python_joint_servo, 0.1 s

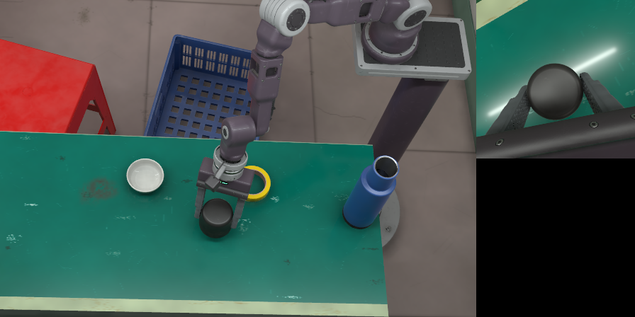R joints -24 63 26 102 -79 10 36, 483 368 64, 9 33 -94, 97 -26 0, 72. Camera 585 1023 1658, -8 -45 -89, -100 1 9
arm.servo_j([-0.423, 1.103, 0.450, 1.772, -1.381, 0.170, 0.629])
arm.gripper.move(0.072)

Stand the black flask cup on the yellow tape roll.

arm.servo_j([-0.400, 1.057, 0.476, 1.820, -1.356, 0.185, 0.611])
arm.gripper.move(0.062)
